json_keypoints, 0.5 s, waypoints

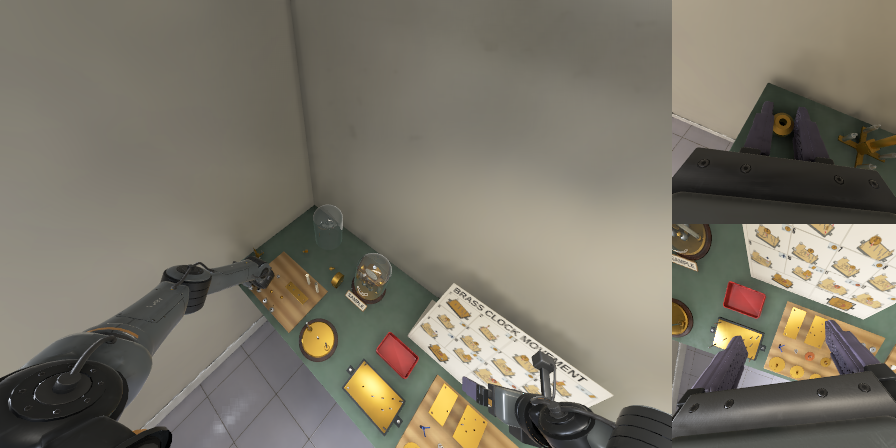R 404 -249 347, 24 9 -97, 35 -94 0, 94. L 344 632 20, -7 81 -58, 100 8 0, 27. Base. Camera 221 40 966, 49 32 -81, 55 -84 0
{"right": {"points": [375.1, -259.5, 463.1, 384.7, -195.1, 347.3, 424.1, -302.1, 347.2]}, "left": {"points": [352.1, 534.5, 89.1, 367.2, 634.1, 19.8, 320.5, 630.3, 19.9]}, "base": [0.0, 0.0, 0.000]}

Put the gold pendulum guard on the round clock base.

{"right": {"points": [374.9, -259.5, 463.1, 384.4, -195.1, 347.3, 423.9, -302.0, 347.1]}, "left": {"points": [323.6, 484.6, 164.7, 351.6, 560.7, 75.7, 332.6, 567.0, 77.3]}, "base": [0.0, -0.1, 0.000]}
